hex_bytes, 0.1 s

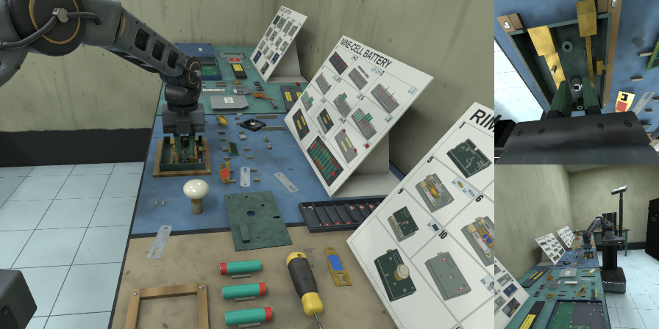R -137 387 723, 0 100 0, 98 0 18, 21. Base. Camera 1225, 2 51 86, 100 -4 0

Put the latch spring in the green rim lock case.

800801788800800800C7B800800800
